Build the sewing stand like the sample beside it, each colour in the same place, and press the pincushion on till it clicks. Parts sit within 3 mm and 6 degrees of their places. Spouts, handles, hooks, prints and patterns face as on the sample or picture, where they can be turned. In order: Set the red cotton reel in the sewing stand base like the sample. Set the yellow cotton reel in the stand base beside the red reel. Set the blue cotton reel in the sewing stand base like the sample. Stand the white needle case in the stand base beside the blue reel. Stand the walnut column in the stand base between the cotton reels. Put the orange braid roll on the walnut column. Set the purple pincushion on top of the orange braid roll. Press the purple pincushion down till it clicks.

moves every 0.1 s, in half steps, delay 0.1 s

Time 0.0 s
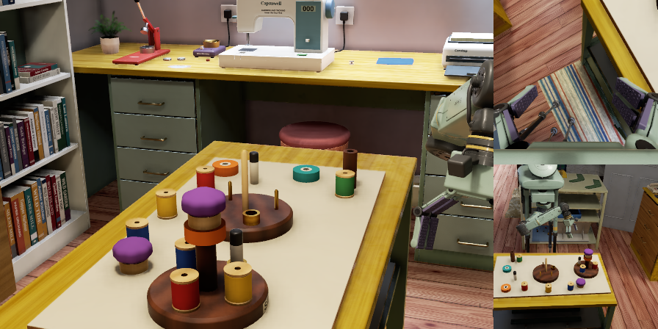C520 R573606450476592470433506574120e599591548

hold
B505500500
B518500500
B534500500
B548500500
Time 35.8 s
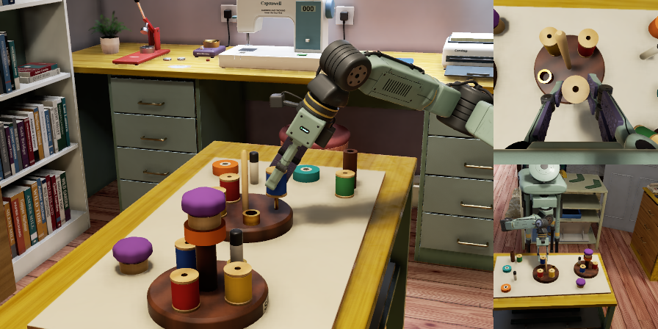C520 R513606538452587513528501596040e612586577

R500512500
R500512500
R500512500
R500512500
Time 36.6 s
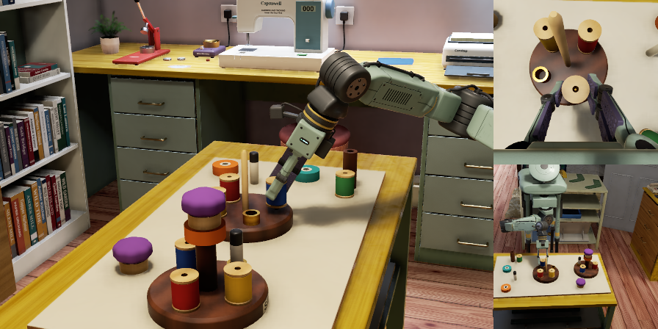C520 R513611538452587513528501596040e613588577

R500510500
R502508499
hold
R500502500
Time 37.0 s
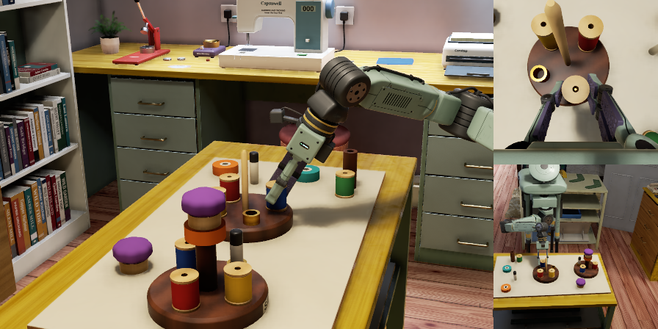C520 R513613538452587513528501596040e614589578

hold
hold
R500500500500500500516
hold
hold
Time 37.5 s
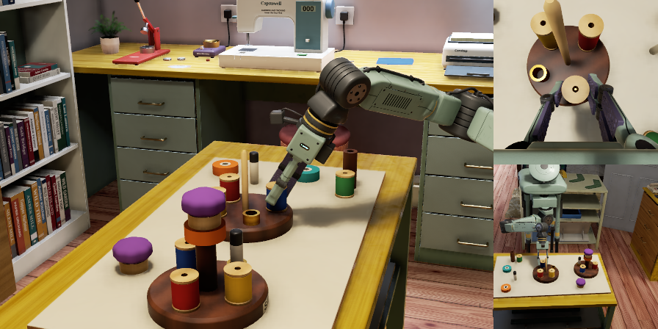C520 R513613538452587513528501596047e614589578

hold
R502498499
R507486497
R516470496
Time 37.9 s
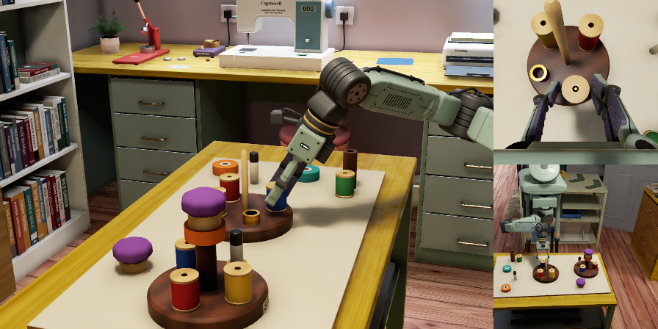C520 R513612538452587513528501596056e614588578

R523452499501502502500
R526442505502502504496
R519448525504504505500
R508460544504506509492e532484504
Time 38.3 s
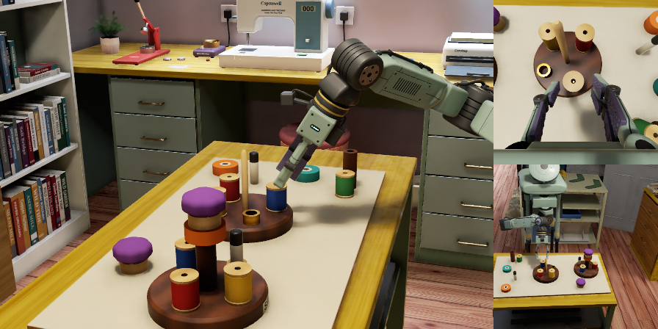C520 R518601540450585515529500596052e617584578

R495474565506510515500
R489482583508514520495
R485490595510516524500
R484496598511518526496
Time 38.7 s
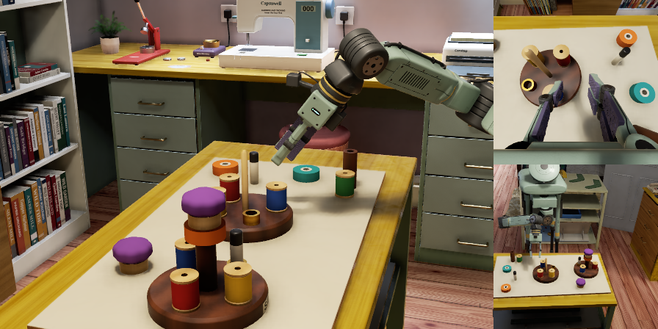C520 R516597556441577524538500593043e625586580

R484500593511518526500
R485502589513518525500e536530504
R486506577511514521500e529526503
R489510567509512516500
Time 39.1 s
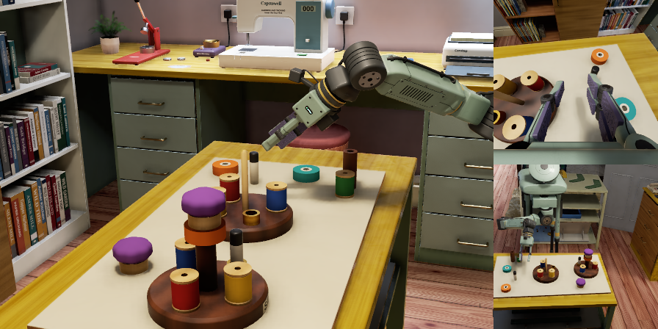C520 R513597574433564537548500588040e632593580

R490512558507508512500
R491516547506506508500
R493516535505504507500
R494516522
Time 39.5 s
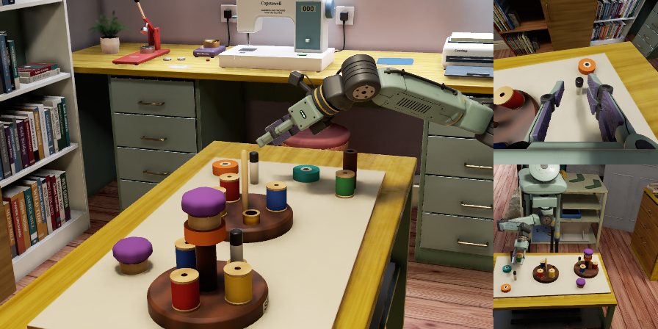C520 R511600584431558543553500585040e635598580

R492514512501502502500
R493510505
hold
hold
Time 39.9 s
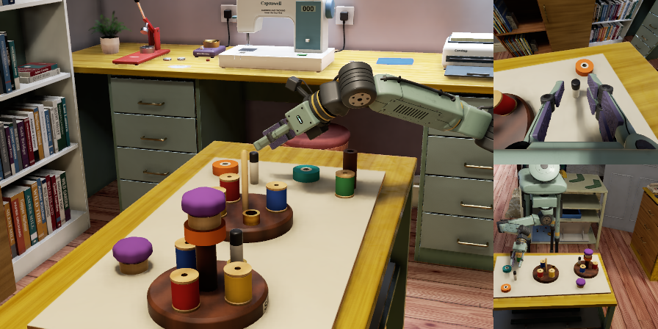C520 R510603586430557543553500585040e635599580

R500500500
hold
R498502501
R494516502
R488534507
R483550511500498500500
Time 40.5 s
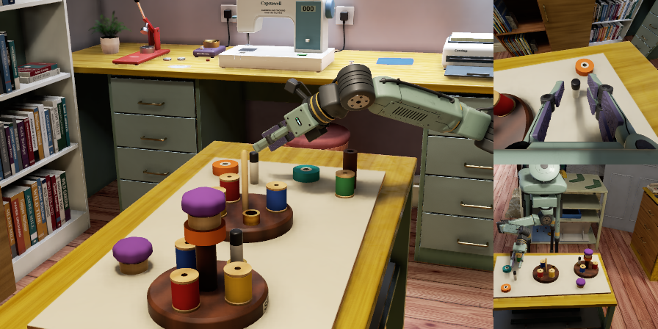C520 R509606587431557543553500585040e634601580

R479554513
R479544511
R479530513
R483518511
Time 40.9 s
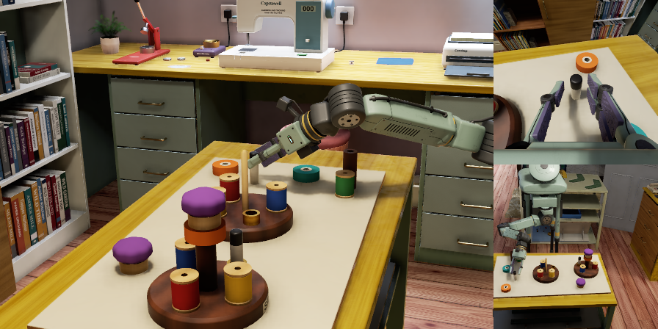C520 R504615589430557543553500585040e632606580

R490508506
hold
hold
R500500500500500500474
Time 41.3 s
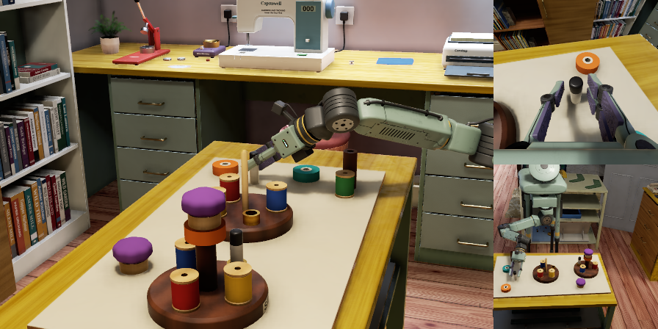C520 R503616590430557543553500585040e631607579

hold
hold
hold
hold
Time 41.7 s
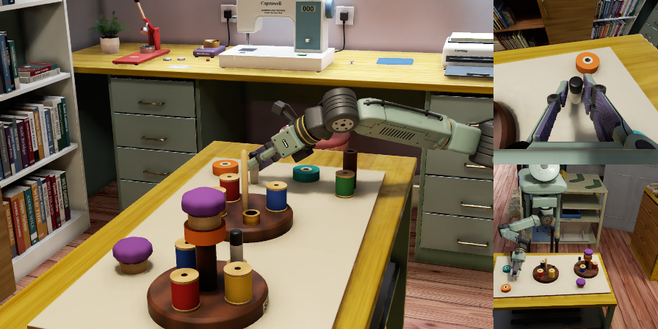C520 R503616590430557543553500585019e631607579

hold
R500498500
R505486496
R510470492
